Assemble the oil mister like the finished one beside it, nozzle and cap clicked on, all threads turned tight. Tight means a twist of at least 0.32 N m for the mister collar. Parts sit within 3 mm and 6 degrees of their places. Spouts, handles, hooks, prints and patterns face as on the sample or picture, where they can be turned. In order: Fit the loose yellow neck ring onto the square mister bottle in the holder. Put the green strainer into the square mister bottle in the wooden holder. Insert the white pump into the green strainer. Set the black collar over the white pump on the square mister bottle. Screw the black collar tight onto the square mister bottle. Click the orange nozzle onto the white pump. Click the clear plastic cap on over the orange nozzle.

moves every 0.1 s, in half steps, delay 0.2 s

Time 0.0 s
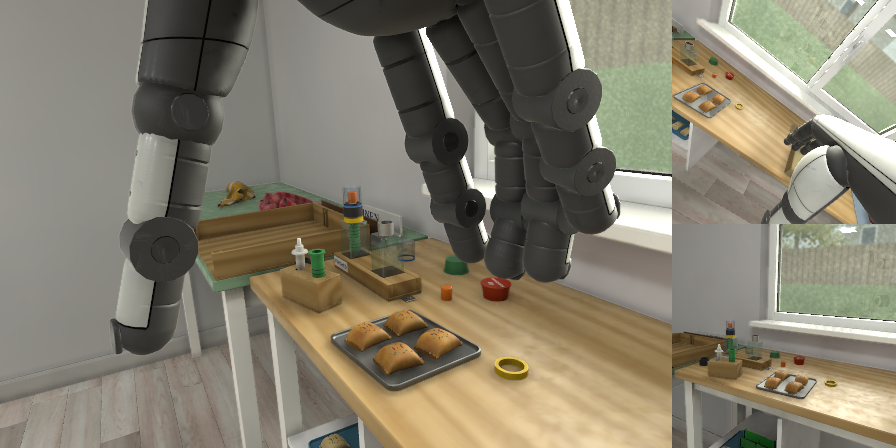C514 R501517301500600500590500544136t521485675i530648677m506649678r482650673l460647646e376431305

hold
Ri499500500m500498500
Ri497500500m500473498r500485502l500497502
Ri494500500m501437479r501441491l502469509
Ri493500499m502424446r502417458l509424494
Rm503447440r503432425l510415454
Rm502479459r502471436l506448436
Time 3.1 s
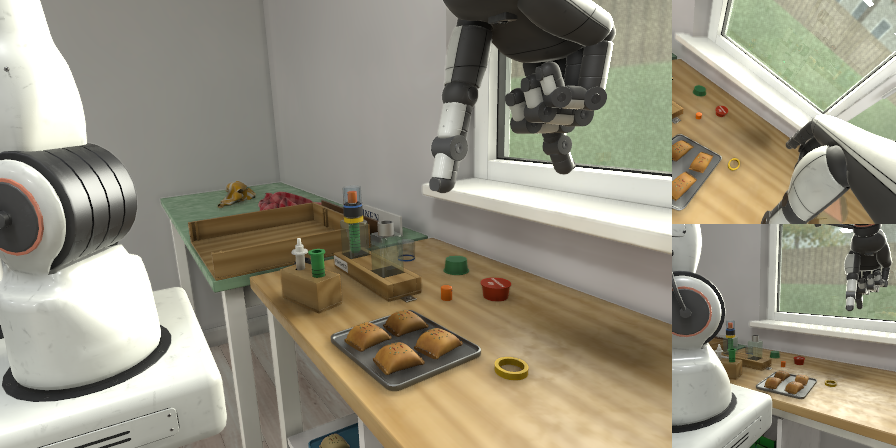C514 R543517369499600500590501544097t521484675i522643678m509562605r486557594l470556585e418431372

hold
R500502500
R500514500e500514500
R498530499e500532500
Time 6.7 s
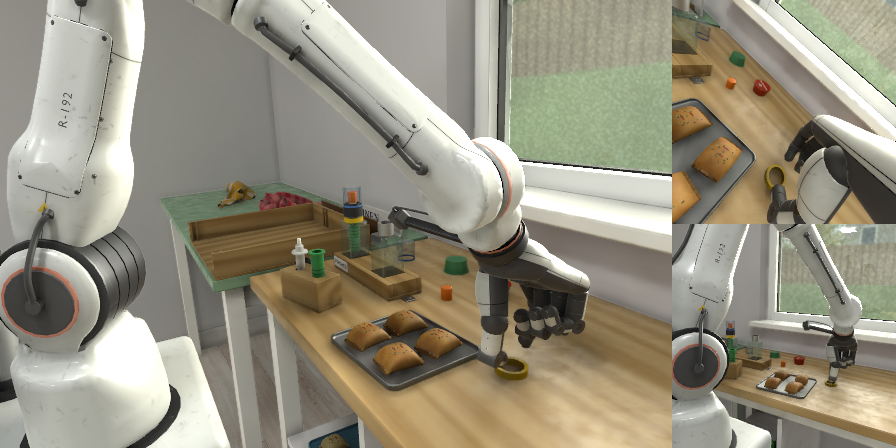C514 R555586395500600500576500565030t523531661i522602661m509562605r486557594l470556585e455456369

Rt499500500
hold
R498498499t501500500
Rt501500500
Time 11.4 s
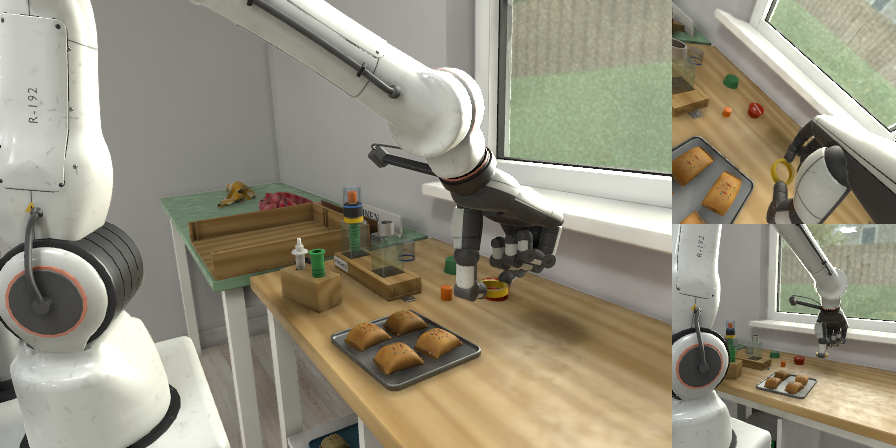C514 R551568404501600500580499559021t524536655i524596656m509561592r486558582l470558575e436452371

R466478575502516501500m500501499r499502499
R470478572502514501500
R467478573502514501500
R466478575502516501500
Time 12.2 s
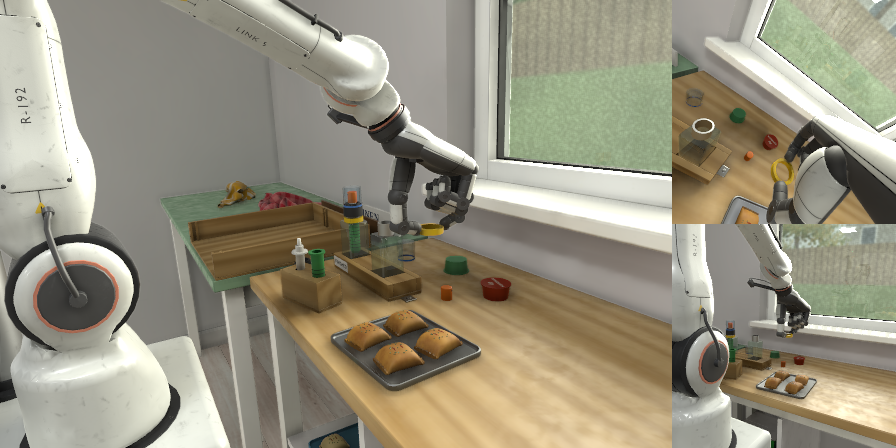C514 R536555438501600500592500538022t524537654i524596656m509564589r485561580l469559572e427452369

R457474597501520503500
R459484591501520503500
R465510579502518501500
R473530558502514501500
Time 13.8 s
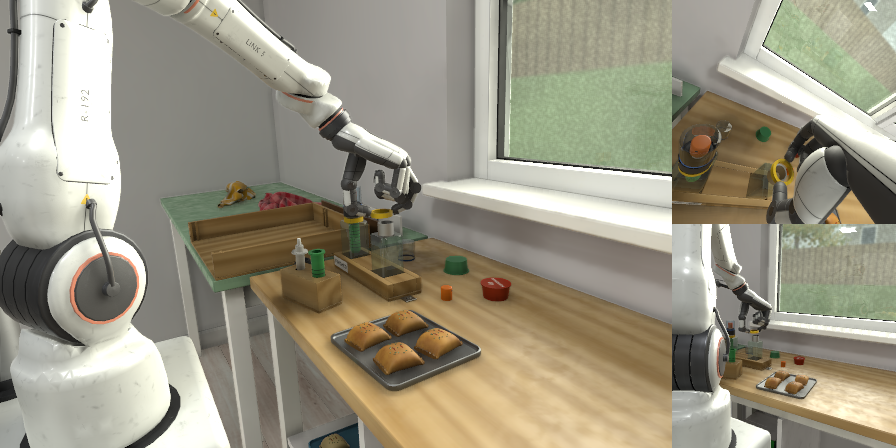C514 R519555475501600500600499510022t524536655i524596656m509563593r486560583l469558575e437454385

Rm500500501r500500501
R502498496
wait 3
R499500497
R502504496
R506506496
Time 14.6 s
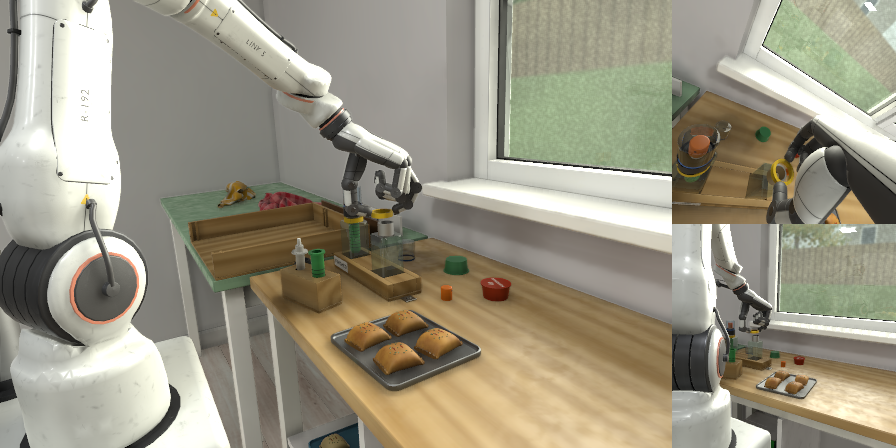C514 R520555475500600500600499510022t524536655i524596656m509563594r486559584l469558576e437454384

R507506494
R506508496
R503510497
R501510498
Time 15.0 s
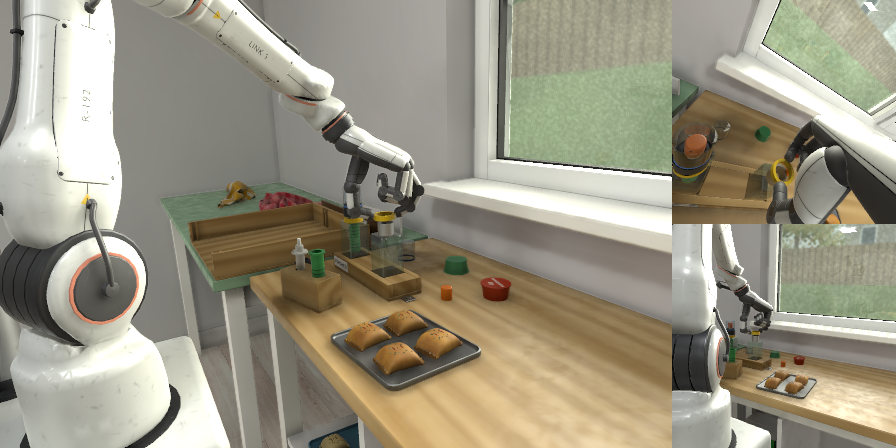C514 R521557475500600500600500510022t524536655i524596656m509563594r486559584l469558576e437454385

R499508497
R499508497
R499510497
R499510497
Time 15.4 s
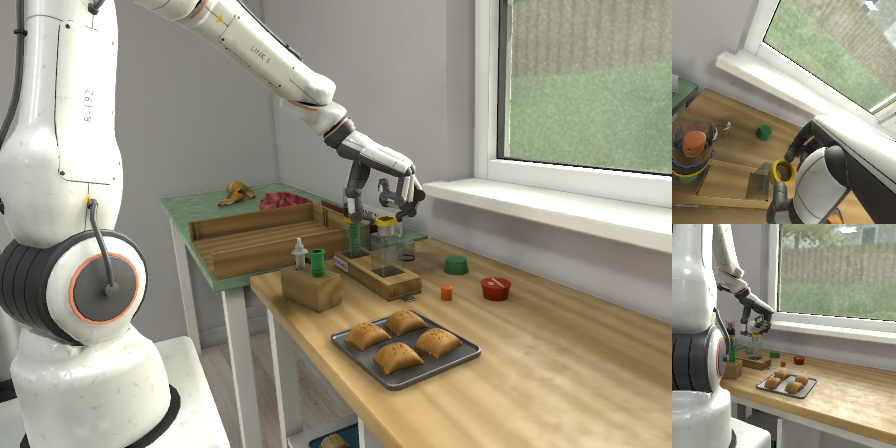C514 R521559474500600500600500510022t524536655i524596656m509563594r486559584l469558576e438454386

R499508497
R501508498
R501510498
R499510497
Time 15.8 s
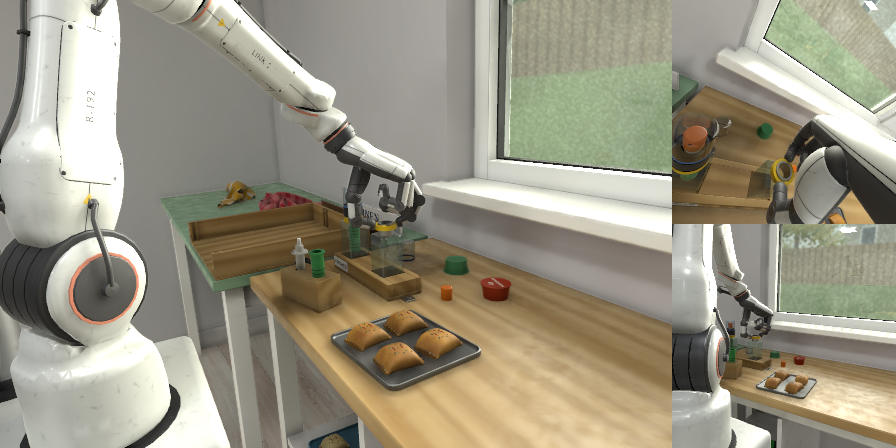C514 R521562474500600500600500510022t524536655i524596656m509563594r486559584l469558576e438454387

R499508497
R499510497
R499510497
R499508497
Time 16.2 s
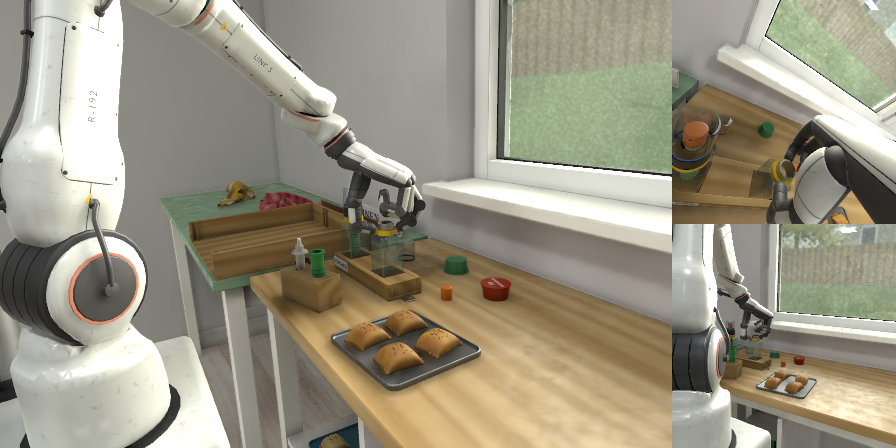C514 R521564475501600500600499510022t524536655i524596656m509563594r486559584l469558576e439455388

R499498497t500504499
Rr500500499
Ri501496499m500500499
Rr500501499
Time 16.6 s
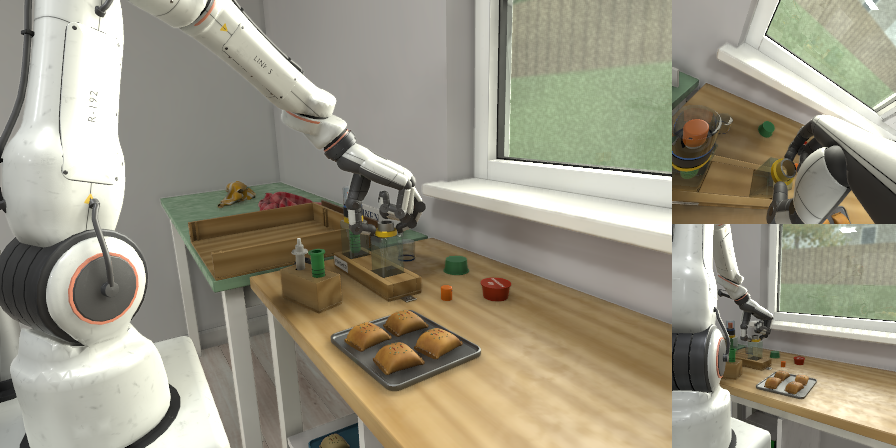C514 R521565474501600500600499510022t523536655i524596656m509563594r486559584l469558576e439455388

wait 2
R501498498t500502499i500498499
R501496498t500501500i500499500
Rt500499500i500501500
R499492497t500498500i500502500
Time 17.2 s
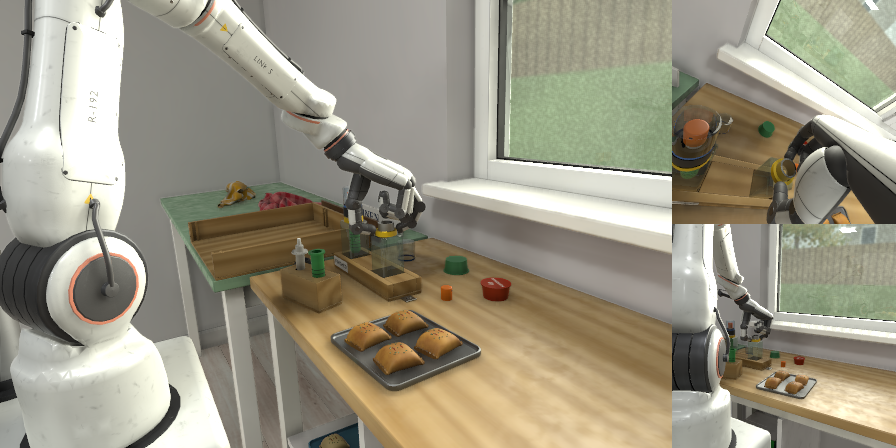C514 R521565474501600500600499510022t523536655i524596656m509563593r486560583l470558576e439455388

R499480497t500498500i500502500
R499466497t500497500i500503500
R499446497t500498500m500500503r500499502l500499502
R497434497i499502500m500499507r500499503l500499505
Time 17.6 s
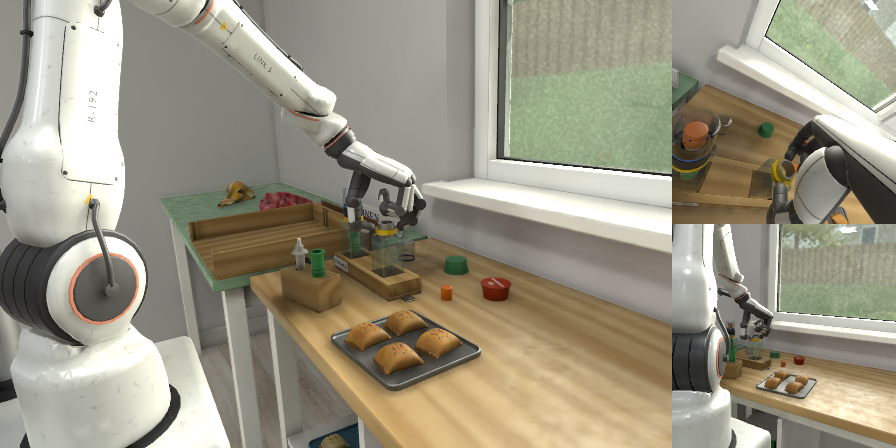C514 R521564474501600500600499510025t523534655i524598656m509563593r486560583l470558576e439454387

R484438491m500500508l500499506
R473454487499500502500m500500507r500500503l501499505
R469472485m500500505r500500503l501499503
R474488485l501500502
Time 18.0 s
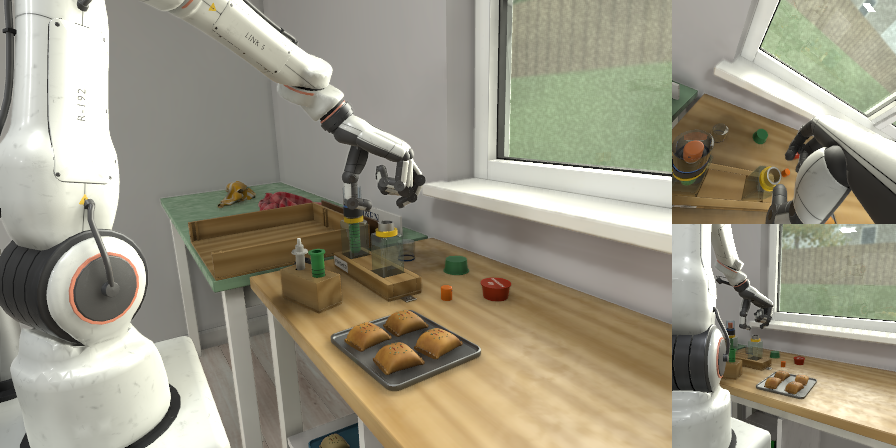C514 R520551474501600500600499510028t523532655i523601656m509562600r486559586l469556580e435453382

R485496489r499500503l500500502
hold
Rr500500503
Rr500499502l501500500
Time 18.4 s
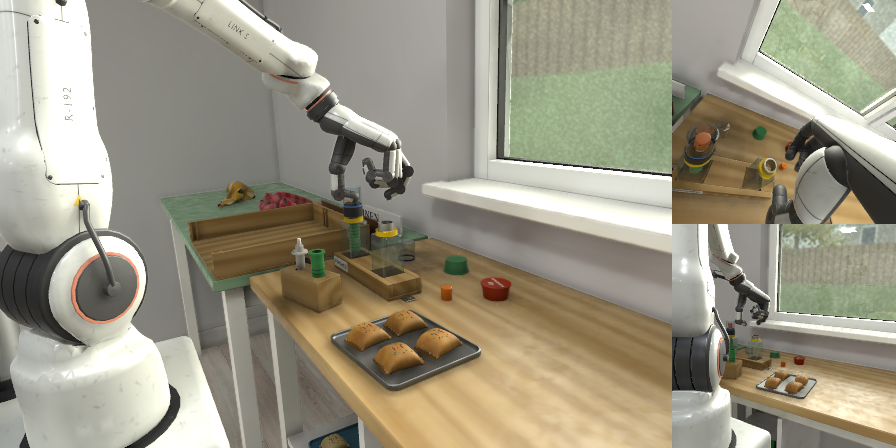C514 R514547471500600500600500510028t523532655i523601656m509562605r486559590l470556584e432452378

R499498497
Rt501497505i500505507m500500506
Rt501485517i501520519m499502529
Rt500470521i506536520m498531558r500500501
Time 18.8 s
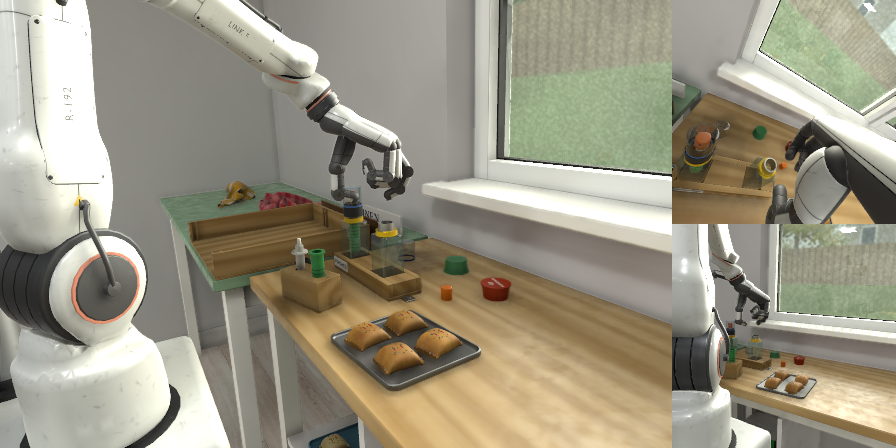C514 R514547471500600500600500510028t523532655i523601656m509562605r486558593l470556585e432452378

Rt499463514i506534511m499577562
Rt499470503i508523501m501573538
Rt498485499i506509499m502552510
Rt498493498i504504499m502521500r500499500
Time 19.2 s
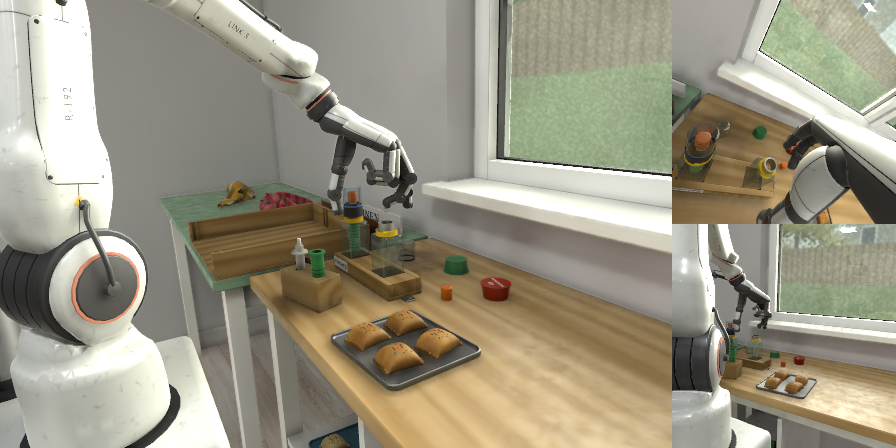C514 R514547471500600500600500510111t523495677i529642678m507615676r486558593l470556585e432452378

hold
Ri500501500
Rt500499500i500501500m500501500
hold
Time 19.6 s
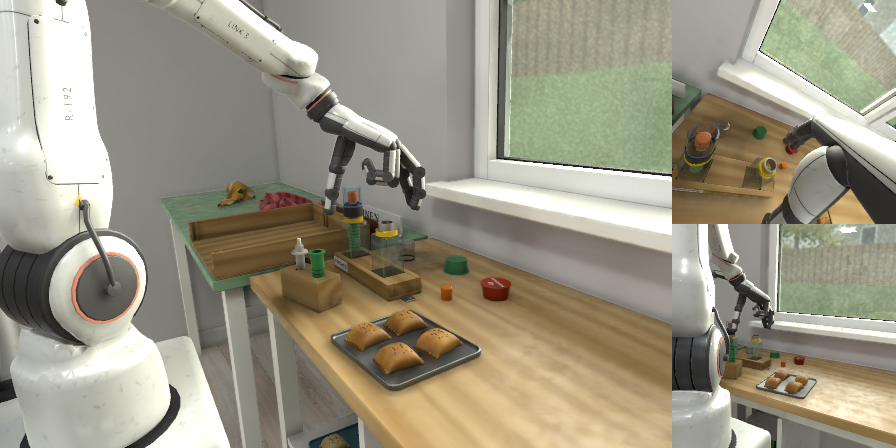C514 R514547471500600500600500510136t521485675i534648677m509649678r486557594l470556585e432452378

hold
R492490494t500510502i500496501m500496500
R477482488t500515502i500491501m500491500
R455488479t500514501i500488501m500488500
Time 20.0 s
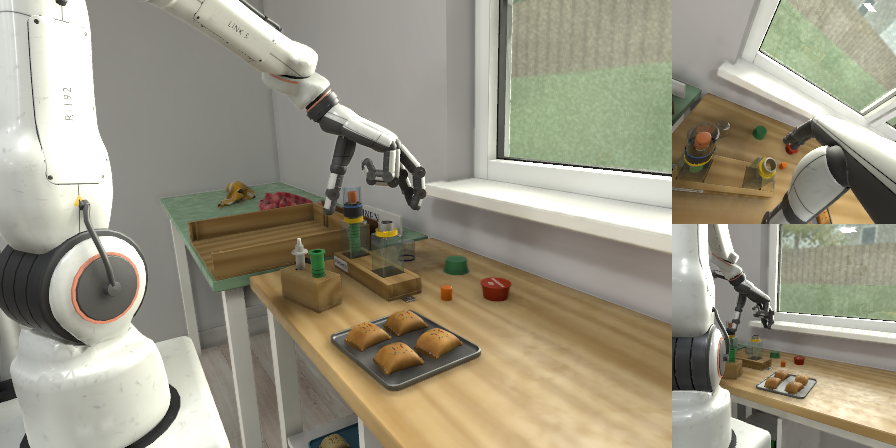C514 R514547471500600500600500510136t521485675i534649677m509649678r486557594l470556585e432452378

R434500470t500510500i500492499m500488500
R418508463t500509499i500491499m500488500
R410514460t500510500i500490500m500488500
R416532463t500511500i500488500m500488500
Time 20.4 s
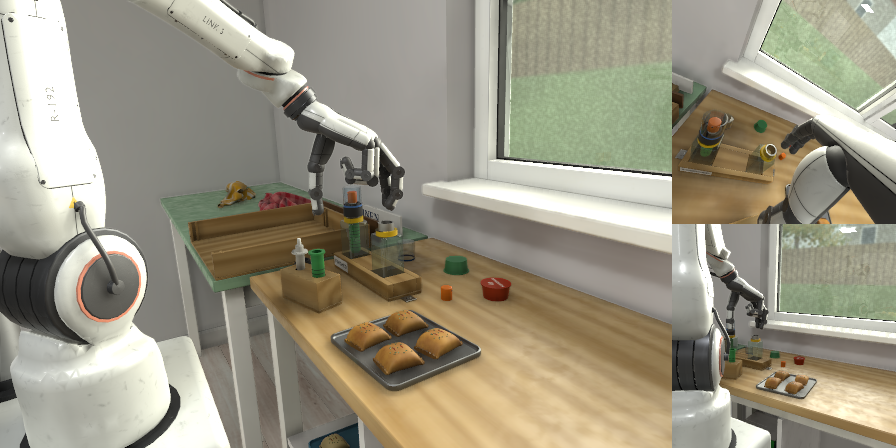C514 R505545467500600500600500509113t521501677i533635679m509636678r486557594l470556585e428452370

R434546470t500511500i500488500m500488500
R457548480t500509500i500489500m500488500
R479536489t500509500i500489500m500488500
R492522494t500509500i500488500m500488500
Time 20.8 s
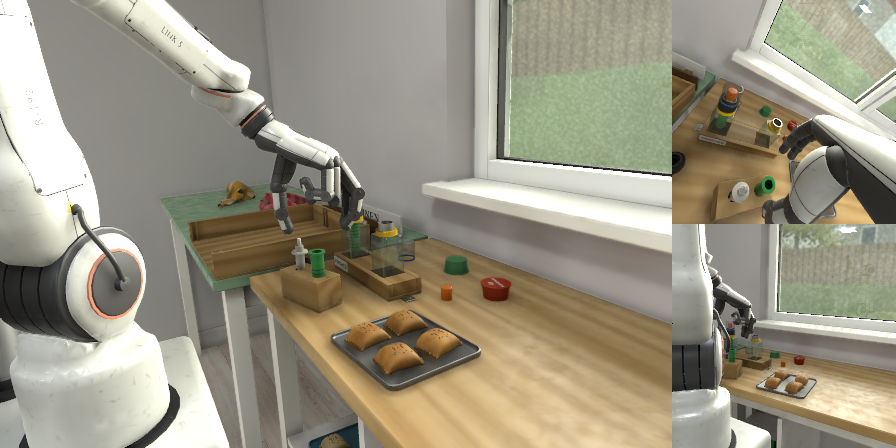C514 R486553459501600500600499509081t521516677i533619678m509619678r486557594l470556585e424453359

Rt500509500i500488500m500488500
Rt500509500i500488500m500488500
Rt500509500i500494500m500495500
Rt500509500i500494500m500495500
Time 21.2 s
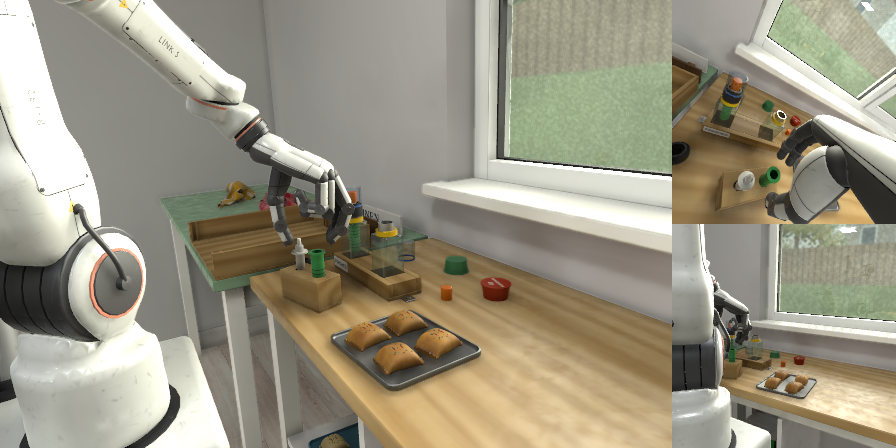C514 R485557458500600500600500510055t521527677i533604678m509603678r486557594l470556585e424453359

Rt500501499i500497499m500497499
Rt500504499i500494499m500495499r500501497l500500497
Rt500500499i501500500m500499500r500501500l501500500
Rt500504500i500499500m500499500r500501500l501500500
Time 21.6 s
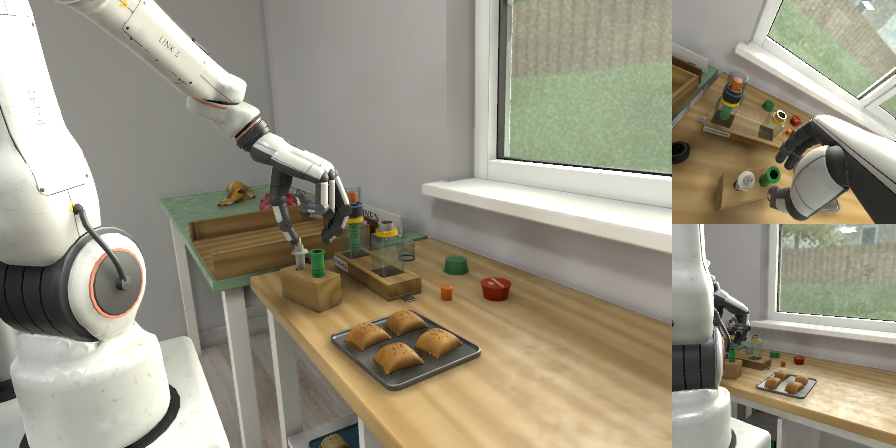C514 R485557458500600500600500510040t521535677i533597678m509596678r486557594l470556585e424453359

Rt500507499i500498499m500498499r500500497l500501498
Rt500498500i500501500m500501500r500500501l500500501
Rt500498501
Ri500502501r500500503
R500500500
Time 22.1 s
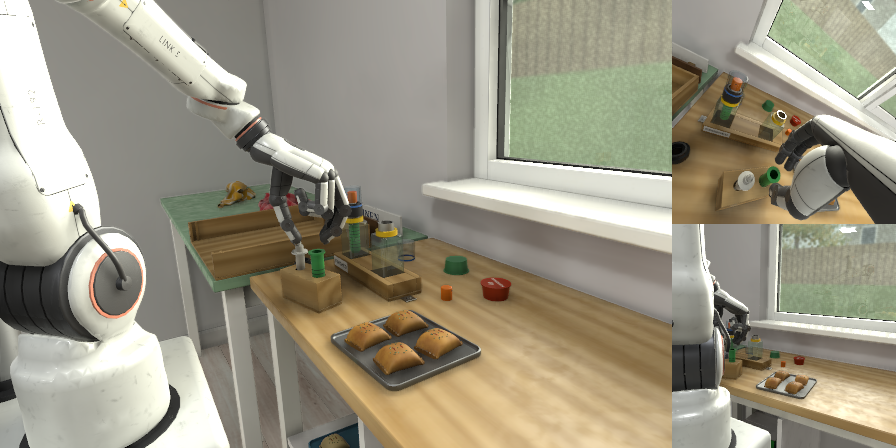C514 R485557458500600500600500510033t522540676i534594677m509594677r486557591l470556583e424453359

hold
hold
hold
R508512501
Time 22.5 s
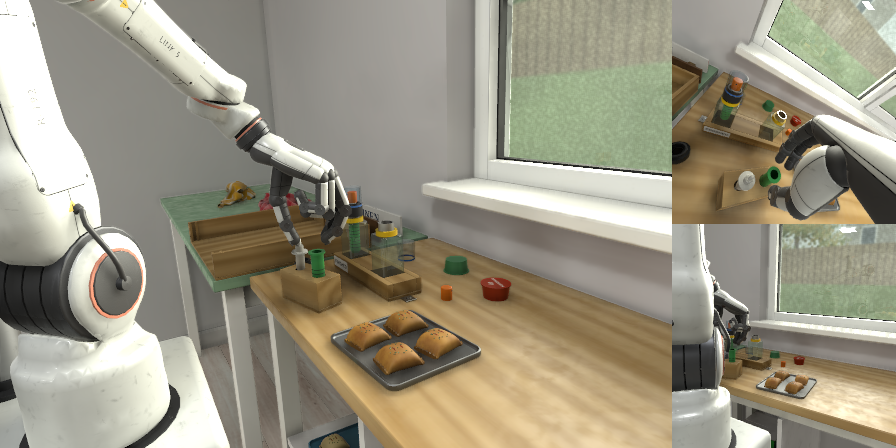C514 R484557459500600500600500510038t521537677i534596678m509595677r486557594l470555585e424453359

R514526504t500504500i500497500m500498500
R510534502t500506500i500495500m500496500
R503530499t500506500i500495500m500496500
R501516498t500505500i500495500m500496500
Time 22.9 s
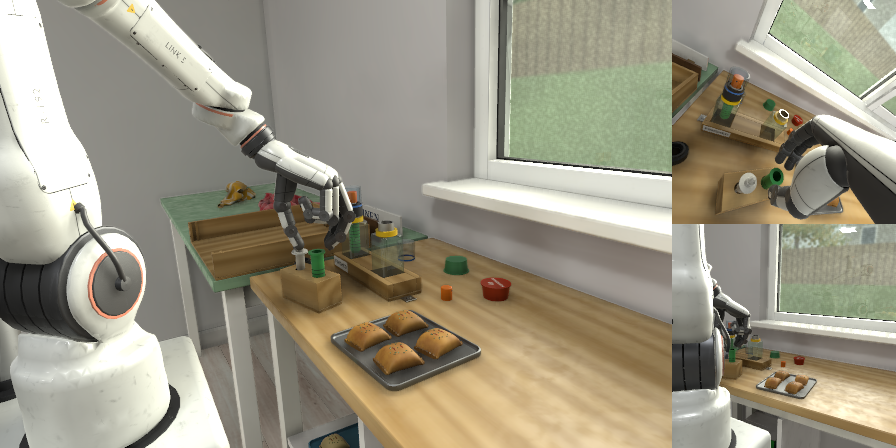C514 R486561459500600500600500510034t522539677i534594678m509594678r486557594l470555585e425452362

R501504498t500504500i500495500m500496500
Rt500499500i500495500m500501500
Rt500504499i500499500m500499500r500500499l500500499
Rt500509498i499499499m500498499r500500497l500500497
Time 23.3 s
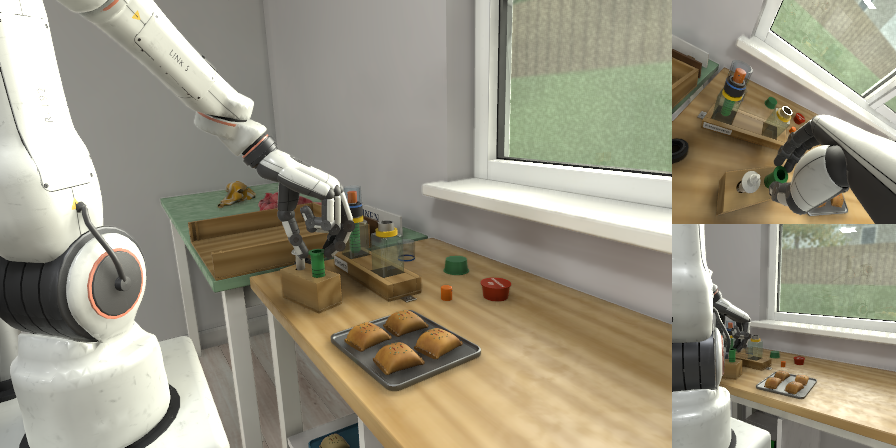C514 R486564459500600500600500510025t522543677i534589678m509590678r486557594l470555585e426452364

Ri499498499m500497499r500500496l501501496
R501496498r500500496l501501496
R501480498i500495499m500496499r500500496l501501496
R501458498r500500496l501501497
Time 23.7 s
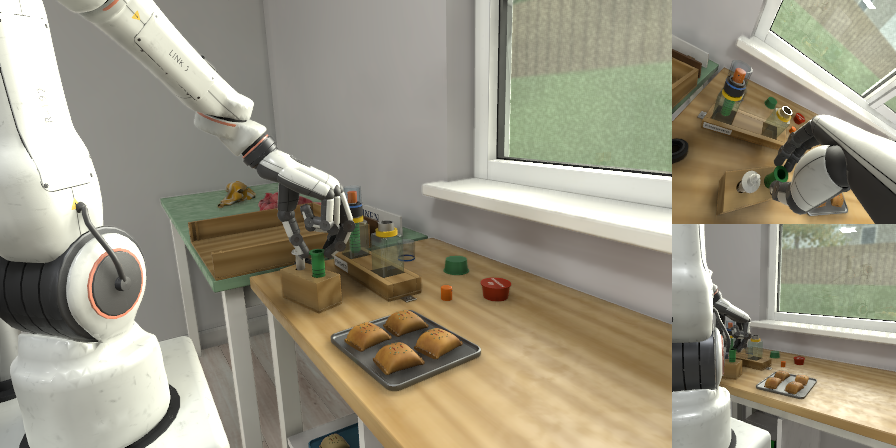C514 R486564459500600500600500510024t521544677i533589678m509591678r486557590l470556581e426452364

R499430497t501508498r500501496l501501497
R501410498m500496499r500501496l500501497
R508400501t501509498r500501496l500501497
R519402506500500500500t501510497i499495498m500495498r499501496l500501497
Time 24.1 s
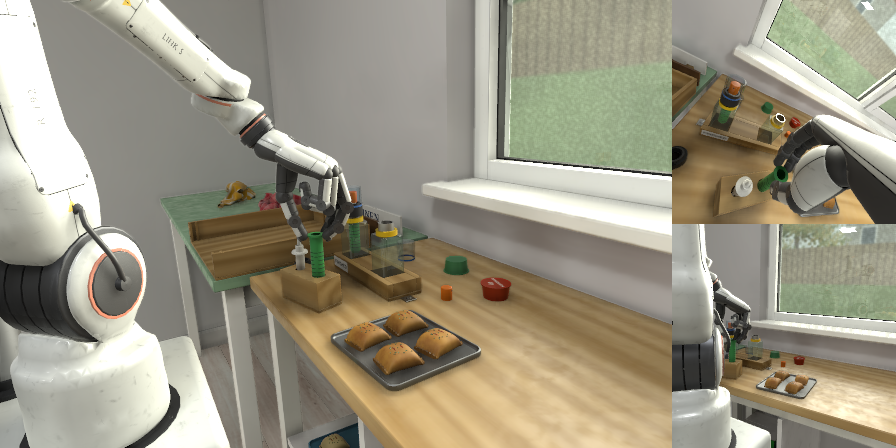C514 R486553459500600500600500509024t521545677i534588678m509591678r486558585l470558577e424452360

R539408516m499494498l500501497
R559424525r499502498
R579448533r500502498
R590472538m500495498
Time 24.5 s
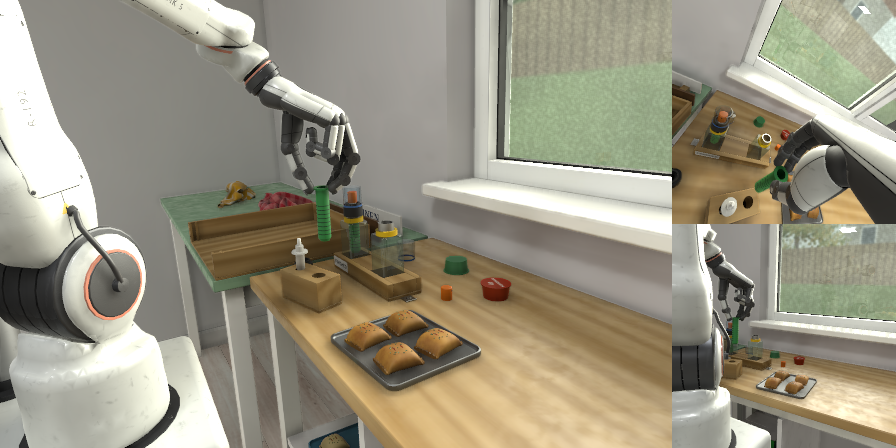C514 R491534461500600501600500510023t522545676i534588678m509590678r486559581l469559574e423453357

R590490538
R583500535
R563504526
R543502516
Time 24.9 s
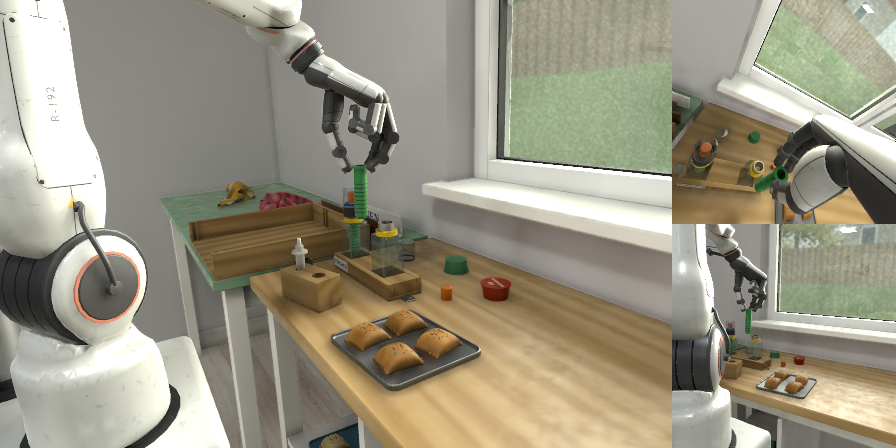C514 R511527471499600500600501510023t522545676i534588678m508590678r486560580l469559572e428452371

R521500507
hold
hold
R499498497
